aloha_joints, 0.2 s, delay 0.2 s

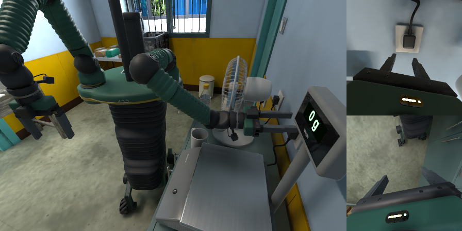R joints -3 15 0 113 0 52 3, 444 -179 230, 0 0 -100, 0 100 0, 110. L joints -12 74 -49 119 61 -57 16, 417 637 241, 26 96 13, -96 24 16, 54. Torso joints 665. Base. Camera 849 272 583, -82 -5 -57, -3 100 -5
[-0.204, 1.298, -0.849, 2.076, 1.066, -0.995, 0.272, 0.49, -0.047, 0.268, -0.002, 1.965, 0.000, 0.909, 0.045, 1.00, 0.665, 0.000, 0.000, 0.000]

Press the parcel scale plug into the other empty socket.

[-0.388, 1.121, -0.894, 2.161, 1.242, -0.951, 0.033, 0.49, -0.047, 0.267, -0.002, 1.965, 0.001, 0.909, 0.044, 1.00, 0.665, 0.000, 0.000, 0.000]
